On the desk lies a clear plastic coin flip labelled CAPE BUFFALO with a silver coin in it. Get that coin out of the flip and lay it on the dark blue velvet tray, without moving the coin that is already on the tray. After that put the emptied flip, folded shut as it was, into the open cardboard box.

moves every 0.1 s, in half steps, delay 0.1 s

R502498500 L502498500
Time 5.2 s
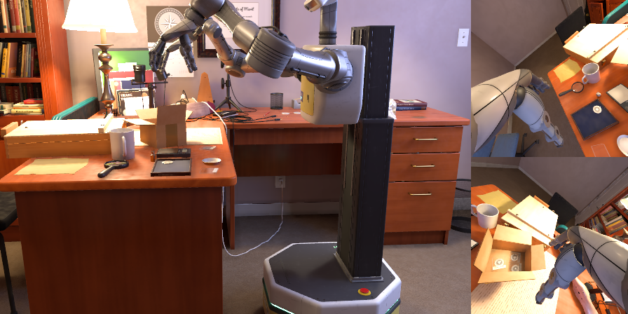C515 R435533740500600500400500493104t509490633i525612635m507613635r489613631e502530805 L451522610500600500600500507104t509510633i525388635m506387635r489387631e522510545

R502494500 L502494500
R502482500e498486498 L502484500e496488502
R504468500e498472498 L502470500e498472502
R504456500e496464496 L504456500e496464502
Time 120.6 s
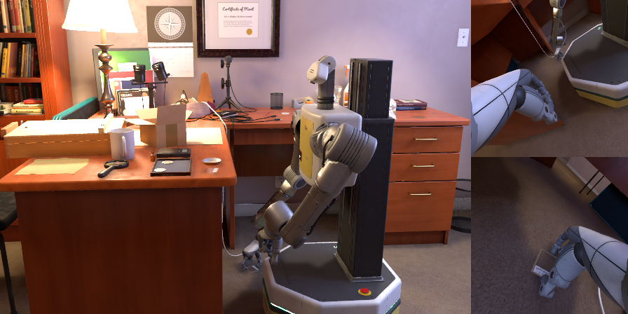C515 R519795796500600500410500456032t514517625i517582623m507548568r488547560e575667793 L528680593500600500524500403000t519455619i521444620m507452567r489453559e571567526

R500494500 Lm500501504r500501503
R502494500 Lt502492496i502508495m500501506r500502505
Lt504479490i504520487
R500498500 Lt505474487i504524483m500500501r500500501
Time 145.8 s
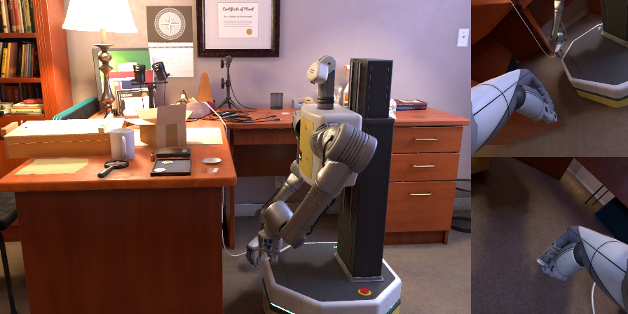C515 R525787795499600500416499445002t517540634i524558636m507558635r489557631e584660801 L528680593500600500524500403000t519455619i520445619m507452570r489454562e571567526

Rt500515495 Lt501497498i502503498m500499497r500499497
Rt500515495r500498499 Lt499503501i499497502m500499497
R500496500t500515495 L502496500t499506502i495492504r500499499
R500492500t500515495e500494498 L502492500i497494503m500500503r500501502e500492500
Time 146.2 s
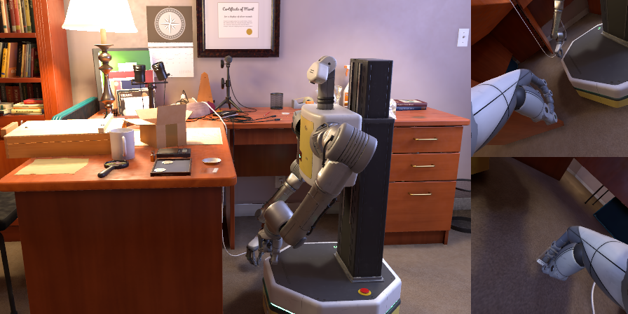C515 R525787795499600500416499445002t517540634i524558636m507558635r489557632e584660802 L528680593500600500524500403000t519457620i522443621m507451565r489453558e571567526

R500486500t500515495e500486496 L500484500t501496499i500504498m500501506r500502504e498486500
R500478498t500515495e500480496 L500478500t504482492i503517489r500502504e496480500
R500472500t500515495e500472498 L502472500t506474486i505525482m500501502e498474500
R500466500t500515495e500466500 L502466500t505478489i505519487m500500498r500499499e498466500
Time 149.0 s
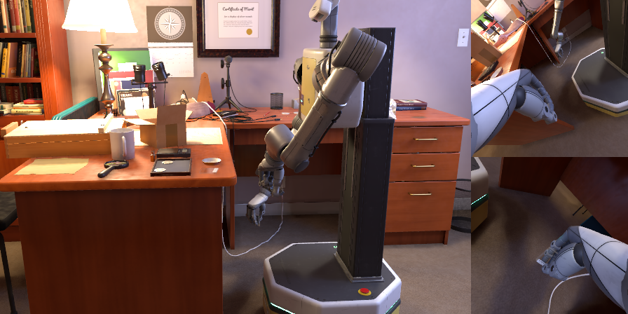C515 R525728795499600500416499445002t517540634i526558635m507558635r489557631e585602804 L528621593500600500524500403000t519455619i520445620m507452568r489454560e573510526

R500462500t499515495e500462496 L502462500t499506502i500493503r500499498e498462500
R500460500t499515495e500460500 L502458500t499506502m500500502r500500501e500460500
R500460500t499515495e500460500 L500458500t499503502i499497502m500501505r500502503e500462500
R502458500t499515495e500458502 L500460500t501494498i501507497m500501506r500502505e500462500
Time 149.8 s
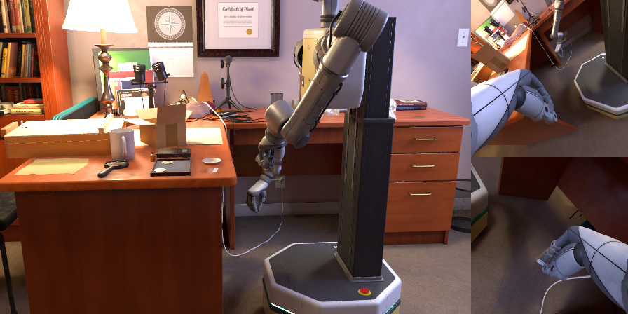C515 R525712795499600500416499445002t517540634i526558635m507558635r489557631e585585803 L528605594500600500524500403000t519455619i520445620m507452571r489455563e572493526

R500460500t499515495e498462498 L502460500t502489495i503510494m500500497e500462500
R500458500t499515495e500458500 L502456500t501495498i502504498m500500497r500499497e500458500
R502458500t499515495e500458502 L502456500t500501500i501498501m500499497e500458500
R502460500t499515495e500460500 L500460500t499506502i500494503r500499498e498460500
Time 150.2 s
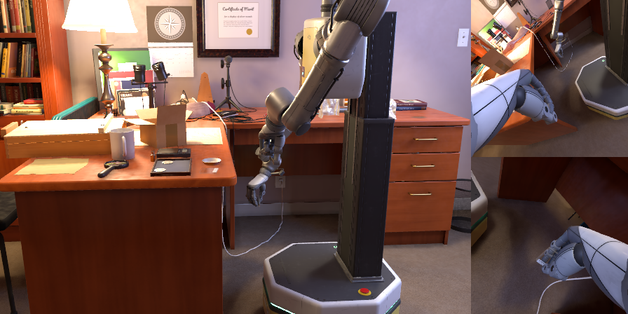C515 R525702795499600500416499445002t517540634i526558635m507558635r489557631e585576803 L528595593500600500524500403000t519456620i521444620m507452567r489453560e572484526

R500458500t499515495e500460500 L500460500m500499501r500500501e498460500
R500460500t499515495e500462498 L502460500t500502501i500499501m500501504r500502504e498462500
R500466500t499515495e496466492 L502464500t502488495i502512493m500501506r500502505e496464500
R502474500t499515495e494474486 L502472500t505476489i504522486m500501504r500501503e492470498
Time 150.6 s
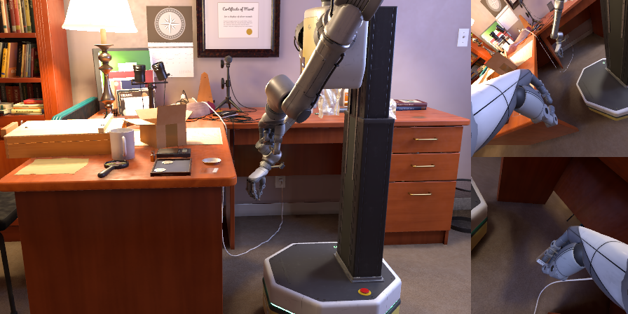C515 R525694795499600500416499445002t517540634i526558635m507558635r489557631e585567803 L528588593500600500524500403000t518460621i520440623m507452568r489453560e572475526

R500478500t499515495e496480492 L502480500t505475487i504522484m499500500r500499500e494478500
R502486500t499515495e500486498 L502486500t504482491i503516489m500500497r500499497e498486500
R502492500t499515495m499498499e500492502 Lt503488494i503511493
Rt499515495e500496502 Lt501493497i502505497m500500497r500499497
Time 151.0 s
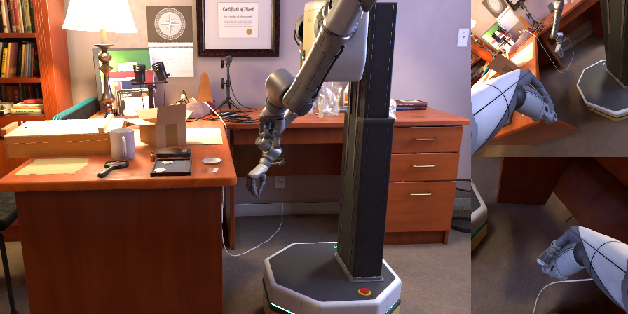C515 R525690795499600500416499445002t517540634i526558635m507558635r489557631e584563801 L528583593500600500524500403000t519455619i520445619m507452569r489454561e571470526

Rt499515495 Lt500499500i501500500m500499497r500499498
Rt499515495 Lt499505502i500494503m500499497r500499498
Rt499515495 Lt499506502i499494503m500499500r500500501
Rt499515495 Lm500500504r500501503
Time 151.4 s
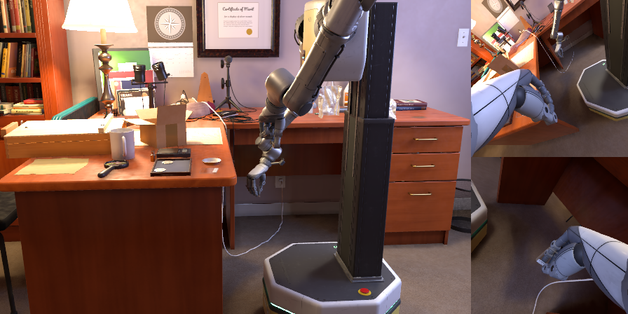C515 R525689795499600500416499445002t517540634i526558636m506558635r489557631e584563801 L528583593500600500524500403000t518458620i521441621m507451566r489453559e571470526

Rt499515495i498491497 Lt501493497i501507496m500501506r500502505
Rt499515495 Lt504481491i504519488
Rt499515495 Lt506473486i505525483m500500501r500501501
Rt499515495 Lt505478489i505519487m500499498r500499498 E500488
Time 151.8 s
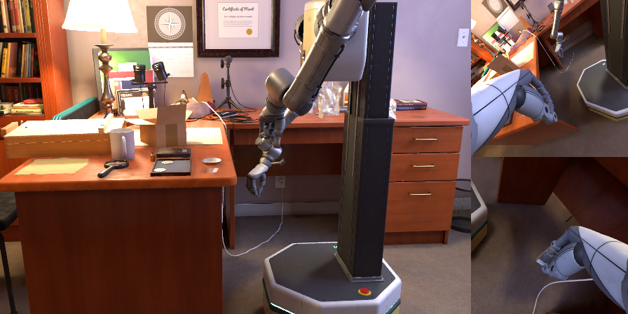C515 R525689795499600500416499445002t517540634i526558636m506558635r489557631e584563801 L528583593500600500524500403000t519455619i520445619m507452571r489455563e571470526

Rt499515495 Lt504479489i505518487m500499497 E500462
Rt499515495 Lt504480489i505517487r500499498 E500433
Rt499515495m500498500 Lt504481489 E500415
Rt499515495 Lt504482489i505516487r500500499 E500420
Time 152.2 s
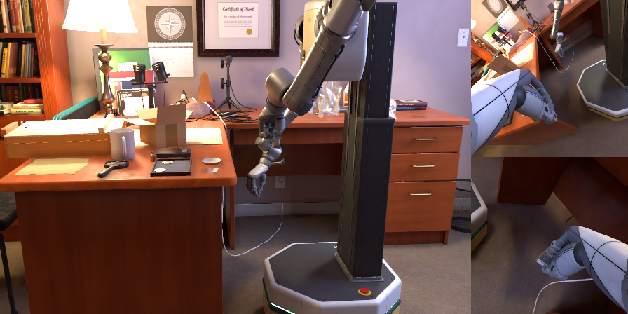C515 R525689795499600500416499445002t517540634i526558636m506558635r489557631e584563801 L528583593500600500524500403000t519455619i520445619m507451569r489454561e571470526

Rt499515495 Li505515487m500500499 E500445
Rt499515495m500498499 Lt504483490
Rt499515495 Li505514488
Rt499515495 Li505514489
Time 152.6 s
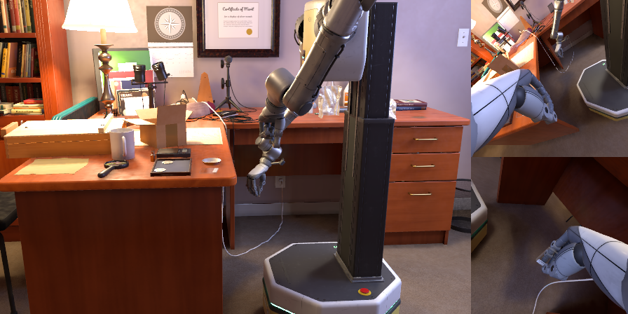C515 R525689795499600500416499445002t517540634i526558636m506558636r489558631e584563801 L528583593500600500524500403000t519455618i520445618m507451568r489454560e571470526

Rt499515495 L502498502
Rt499515495 Lt503484491
Rt499515495
Rt499515495
Rt499515495 Lt502488494i504511493m500499498r500499498
Rt499515495 Lt501493497i503506496m500499497
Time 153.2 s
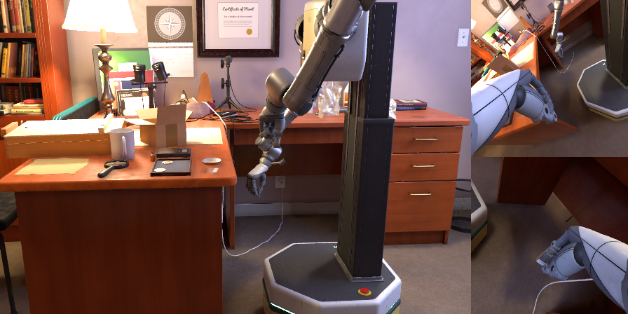C515 R525689795499600500416499445002t517540634i526558636m506558636r489558631e584563801 L528583594500600500524500403000t519455618i520444618m507451567r489454560e571470526

Rt499515495 Lt500498500i502501500r500499498
Rt499515495 Lt499504502i500496503m500499497r500499498
Rt499515495 Lt498508504i497492505m499500500r500499499
Rt499515495 Lm500501504r500501502
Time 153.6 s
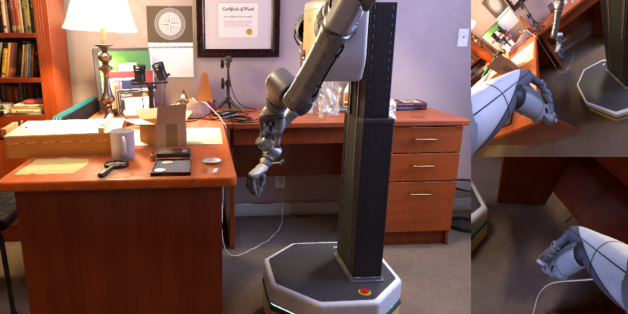C515 R525689795499600500416499445002t517540634i526558636m506558636r489558631e584563801 L528583594500600500524500403000t519456619i523443619m507450564r489453558e571470526

Rt499515495 Lt501493498i501507497m500502507r500502505
Rt499515495 Lt505479490i504521487
Rt499515495 Lt506473486i505525483m500500502r500500502
Rt499515495 Lt504481491i504517489m500499498r500499498
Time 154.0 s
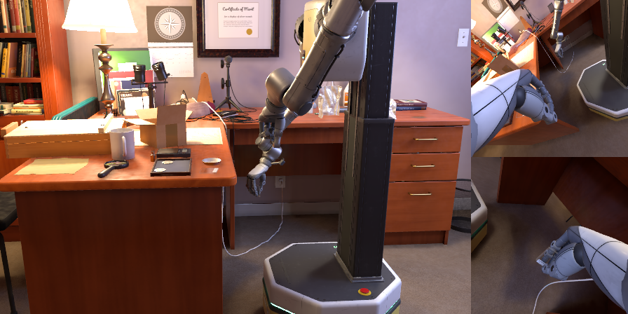C515 R525689795499600500416499445002t517540634i526558636m506558636r489558631e584563801 L528583594500600500524500403000t519455619i521445619m507452570r489455562e571470526

Rt498515495 Lt503487495i504511494m500500497
Rt498515495 Lt501493497i502506497m500499497r500499497
Rt498515495 Lt500499500i501500500m500499497r500499498
Rt498515495 Lt499505502i500495503m500499497r500499498
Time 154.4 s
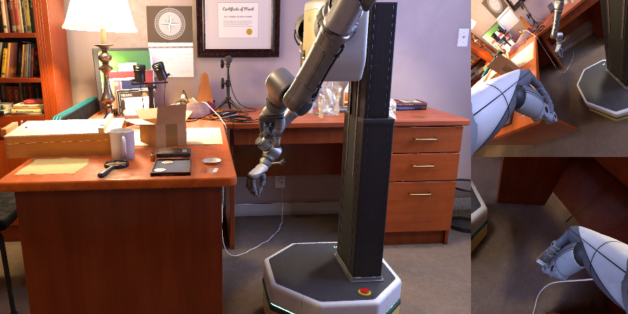C515 R525689795499600500416499445002t517540634i526558636m506558636r489558631e584563801 L528583594500600500524500403000t519455619i521445619m507451567r489453559e571470526

Rt498515495 Lt499506502i499493503m500501500r500499500
Rt498515495 Li499495502m500501504r500501503
Rt498515495 Lt502492497i502508496m500502506r500502505
Rt498515495 Lt504479490i504521487r500502504
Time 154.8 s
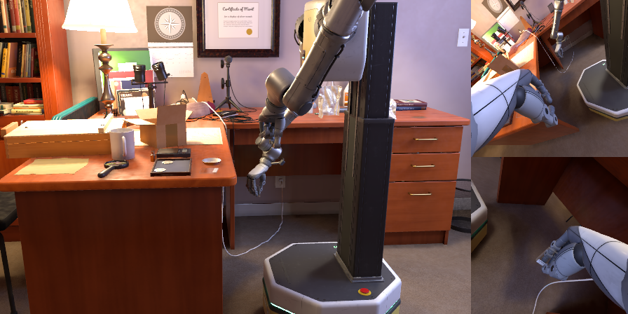C515 R525689795499600500416499445002t517540634i526558636m506558636r489558631e584563801 L528583594500600500524500403000t518461621i520438622m507451567r489453559e571470526

Rt498515495i498491496 Lt506474487i505524483m500500501r500500501
Rt498515495 Lt504482491i503516489m500499497r500499497
Rt498515495 Lt502488495i503511494m500500497
Rt498515495 Lt501494498i502505498m500500497
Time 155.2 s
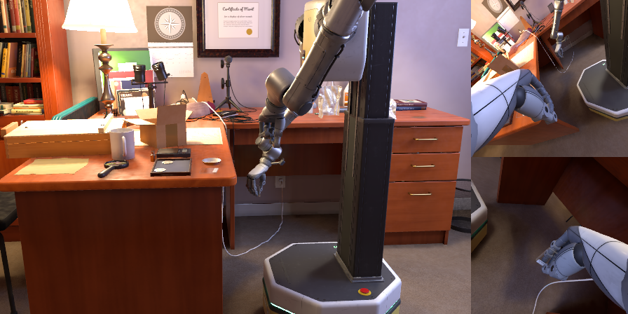C515 R525689795499600500416499445002t517540634i526558635m506558636r489558632e584563801 L528583594500600500524500403000t519455619i520445619m507452569r489454561e571470526

Rt498515495 Lt500499500i501500500m500499497r500499498
Rt498515495 Lt499506502i500494503m500499497r500499498
Rt498515495 Li499494503m500499500r500499500
Rt498515495 Lm500501504r500501503
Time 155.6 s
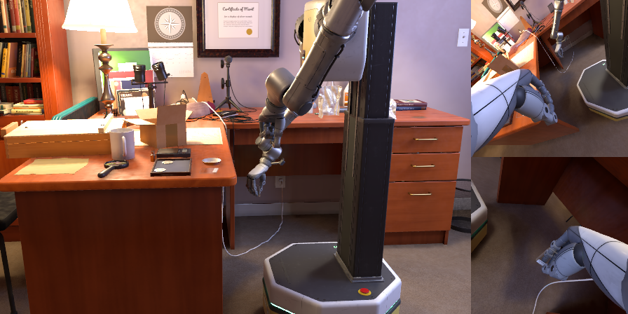C515 R525689795499600500416499445002t517540634i526558635m506558636r489558632e584563801 L528583594500600500524500403000t518458620i521441621m507451565r489453559e571470526

Rt498515495 Lt502490496i502510494m500501506r500502505
Rt498515495 Lt504478490i504521486
Rt498515495 Lt505474487i504524483m500500501r500500501
Rt498515495 Lt504481491i503517489m500500497r500499497
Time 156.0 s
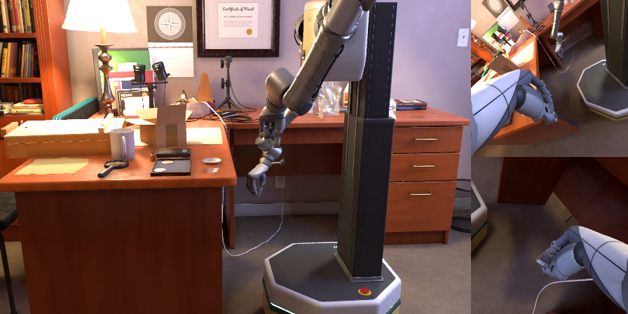C515 R525689795499600500416499445002t517540634i526558635m506558636r489558632e584563801 L528583594500600500524500403000t519455619i521445619m507452571r489455563e571470526

Rt498515495 Lt502487495i503511494r500499497
Rt498515495 Lt501493497i502506497m500500497r500499497
Rt498515495 Lt500499500i501500500m500499497r500499498
Rt498515495 Lt499505502i500494503m500499497r500499498
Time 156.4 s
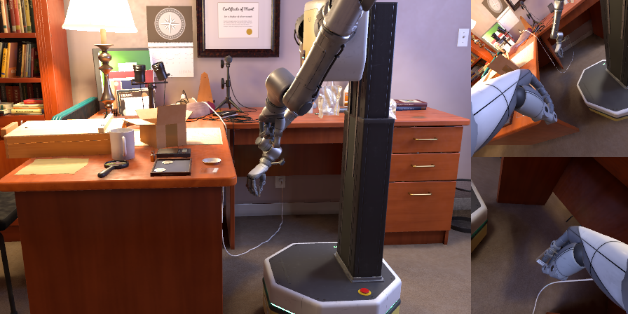C515 R525689795499600500416499445002t517540634i526558635m506558636r489558632e584563801 L528583594500600500524500403000t519456619i521445620m507452567r489453560e571470526

Rt498515495 Lt499506502i499494503m500499500r499500500
Rt498515495 Lm500501504r500501503
Rt498515495 Lt502490496i502510495m500501506r500502505
Rt498515495 Lt505478489i504521486r501502503
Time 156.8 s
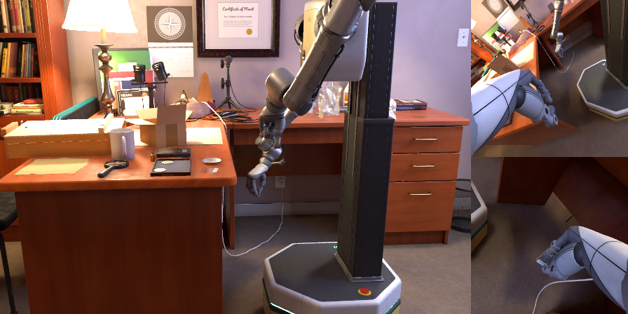C515 R525689795499600500416499445002t517540634i526558635m506558636r489558632e584563801 L528583594500600500524500403000t518461621i521439623m507451567r488453560e571470526

Rt498515495 Lt505474487i504524483m500500501r500500501
Rt498515495 Lt504481490i503517488m500500497r500499497
Rt498515495 Lt502487494i503511493
Rt498515495 Lt501493497i502506497m500500497
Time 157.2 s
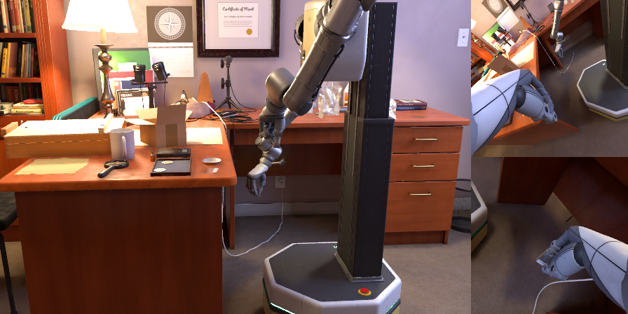C515 R525689795499600500416499445002t517540634i526558635m506558636r489558632e584563801 L528583594500600500524500403000t519455619i520445619m507452569r489454561e571470526

Rt498515495 Lt500499500i501500500m500499497r500499498
Rt498515495 Lt499505502i500494503m500499497r500499498
Rt498515495 Lt499506502i499494503m500499500r500499500
Rt498515495 Lm500501504r500501503
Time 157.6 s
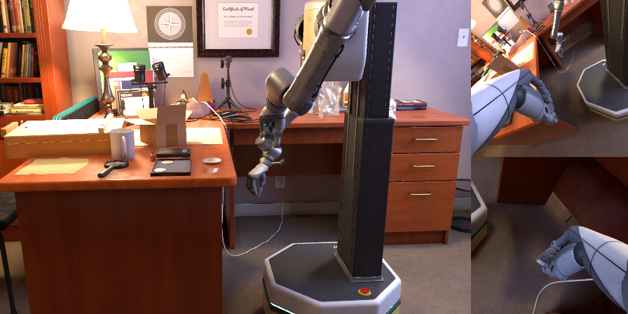C515 R525689795499600500416499445002t517540634i526558635m506558636r489558632e584563801 L528583594500600500524500403000t518458620i521442621m507451565r489453559e571470526

Rt498515495 Lt502490496i502510495m499501506r500502505
Rt498515495 Lt505478490i504521487r500502503
Rt497515495 Lt506474487i504524483m500500501r500500501
Rt497515495 Lt504481491i503517488m500500497r500499497
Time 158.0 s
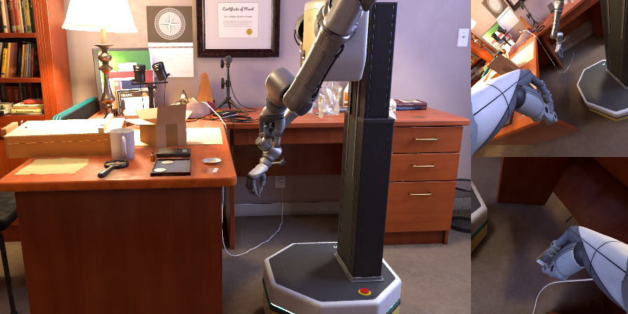C515 R525689795499600500416499445002t517540634i526558635m506558636r489558632e584563801 L528583594500600500524500403000t519455619i521445620m507452571r489455563e571470526

Rt497515495 Lt503487494i504511493
Rt497515495 Lt501493497i502506497m500500497
Rt497515495 Lt500499500i501500500m500499497r500499498
Rt497515495 Lt499505502i500494503m500499497r500499498
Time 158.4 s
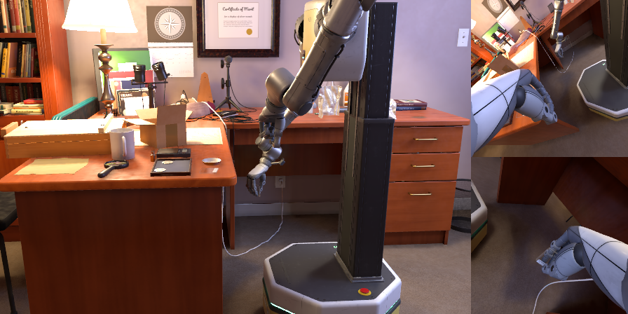C515 R525689795499600500416499445002t517540634i526558635m506558636r489558632e584563801 L528583594500600500524500403000t519456619i520445619m507452568r489454560e571470526

Rt497515495 Lt499505502i499493503m500499500r500499500
Rt497515495 Li499495502m500501504r500501503
Rt497515495m500497499 Lt502490496i502510495m500501506r500502505
Rt497515495 Lt504478489i504522486m500501504r500502503
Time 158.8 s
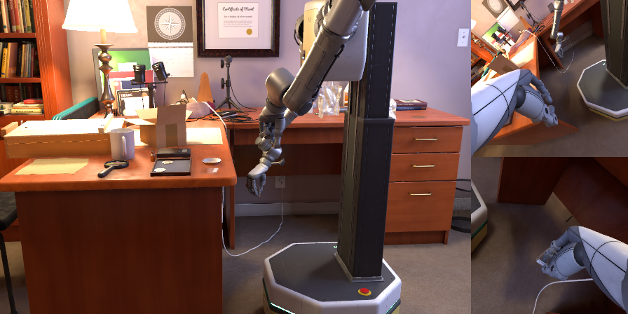C515 R525689795499600500416499445002t517540634i526558635m506558636r489558632e584563801 L528583594500600500524500403000t518460621i521439622m507452568r489453561e571470526

Rt497515495 Lt505474487i504524483m500500501r500500501
Rt497515495m500498499 Lt504480490i503518487m500499497r500499498
Rt497515495 Lt503486494i504513492m500500497r500499497
Rt497515495 Lt502492497i503507496m500500497
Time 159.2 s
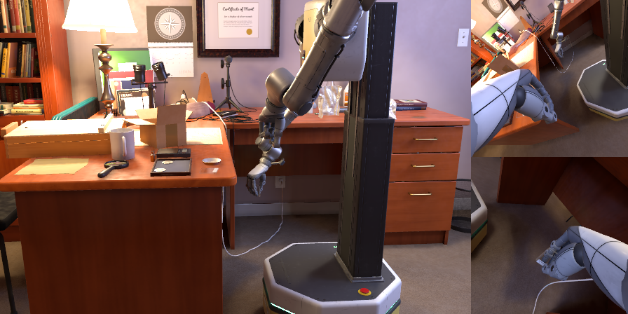C515 R525689795499600500416499445002t517540634i526558635m506558636r489558632e584563801 L528583594500600500524500403000t519455619i520445620m507452569r489454562e571470526

Rt497515495 Lt500498500i501502499m500499497r500499497
Rt497515495 Lt499504502i500496502m500499497
Rt497515495 Lt499507502i497494502m500499499r500499499
Rt497515495 Lm500501503r500501503
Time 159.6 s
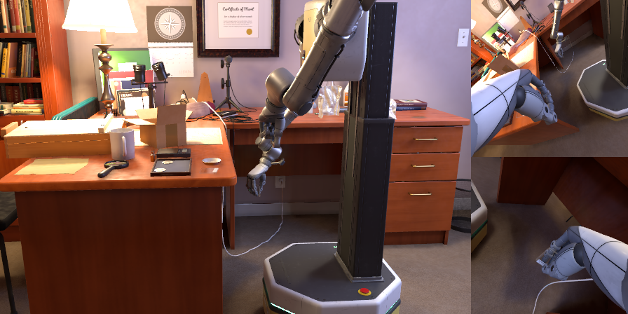C515 R525689795499600500416499445002t517540634i526558635m506558636r489558632e584563801 L528583594500600500524500403000t519457620i521442621m507451565r489453558e571470526

Rt497515495 Lt500496499i500504498m500501506r500502505
Rt497515495 Lt504483493i503516491m500501505
Rt497515495 Lt506473487i505525484m500500502r500501501
Rt497515495 Lt504479489i505519487m500500498r500499498
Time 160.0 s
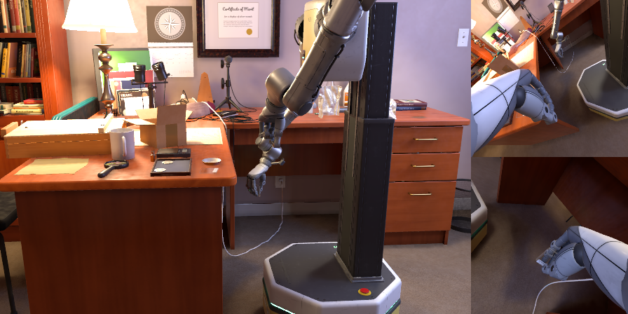C515 R525689795499600500416499445002t517540634i526558635m506558636r489558632e584563801 L528583594500600500524500403000t519455619i520445619m507452571r489455563e571470526

Rt497515495 Lt503485493i504513492m500500497r500499497
Rt497515495 Lt502491496i503508495
R500492498500500502500t497515495 Lt501497499i502502499m500499497r500499497
R496468490498496502500t497515495 Lt499503501i499496502m500499497
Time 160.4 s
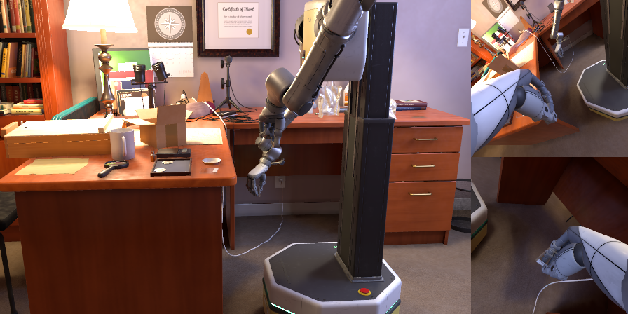C515 R525689795499600500416499445002t517540634i526558635m506558636r489558632e584563801 L528583594500600500524500403000t519455619i524445619m507452568r489454560e571470526

R494440478498490502500t497515495 Lt499506502i495492504m500499498r500499499
R492420468496486504500t497515495e494426572 Lm500500503r500501502
R492408462494484504500t497515495 Lt501496499i500505498m500501505r500502505
R490404460494482504500t497515495 Lt504483492i503518489m500501505
